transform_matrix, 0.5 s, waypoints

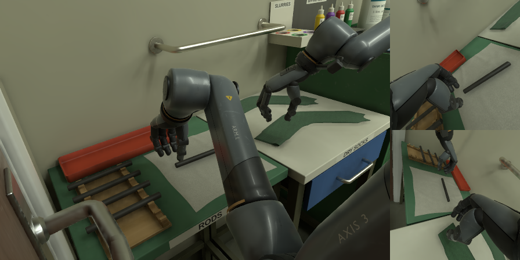R 454 -112 102, 0 -2 -100, 84 55 -1, 31, tips 17 23 123, 26 71 124, 6 71 125, -15 71 121. L 576 148 64, 0 0 -100, -98 20 1, 25, tips 17 -26 124, 25 -68 125, 6 -67 125, -14 -67 121. Camera 125 480 425, 66 -58 -48, -69 -72 -7
right matrix: -0.545 0.838 0.000 0.454 0.838 0.545 -0.018 -0.112 -0.015 -0.009 -1.000 0.102; gripper: 0.031; thumb: 0.017 0.023 0.123; index: 0.026 0.071 0.124; middle: 0.006 0.071 0.125; ring: -0.015 0.071 0.121
left matrix: -0.195 -0.981 -0.005 0.576 -0.981 0.195 0.002 0.148 -0.001 0.005 -1.000 0.064; gripper: 0.025; thumb: 0.017 -0.026 0.124; index: 0.025 -0.068 0.125; middle: 0.006 -0.067 0.125; ring: -0.014 -0.067 0.121

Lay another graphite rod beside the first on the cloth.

right gripper: 0.032; index: 0.026 0.070 0.125
left matrix: -0.148 -0.989 -0.008 0.536 -0.989 0.148 -0.002 0.321 0.003 0.008 -1.000 0.066; index: 0.025 -0.067 0.124; middle: 0.006 -0.068 0.125
